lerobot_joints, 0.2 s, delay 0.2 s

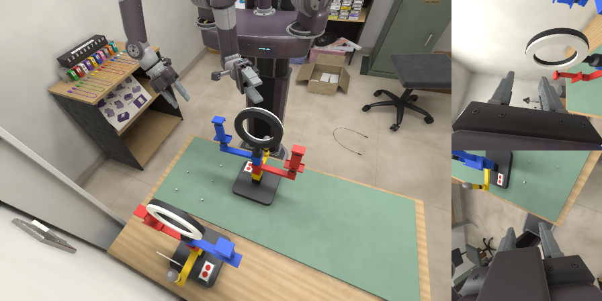R joints 18 27 35 102 53 37 -93, 385 -183 260, 2 50 -86, 44 -78 -44, 47. L joints -53 34 51 97 97 -93 89, 387 124 371, 71 70 6, 1 9 -100, 48. Torso joints 897. Base. Camera 890 299 765, -53 -33 -78, -41 90 -11
{"right_j1.pos": 18.2, "right_j2.pos": 27.3, "right_j3.pos": 34.7, "right_j4.pos": 102.4, "right_j5.pos": 53.0, "right_j6.pos": 37.3, "right_j7.pos": -92.8, "right_grip.pos": 50, "left_j1.pos": -52.7, "left_j2.pos": 34.3, "left_j3.pos": 51.1, "left_j4.pos": 96.7, "left_j5.pos": 97.3, "left_j6.pos": -93.4, "left_j7.pos": 88.8, "left_grip.pos": 51, "t1.pos": 896.8, "forward.pos": 0.0, "left.pos": 0.0, "turn_left.pos": 0.0}

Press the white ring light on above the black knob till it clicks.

{"done": true}
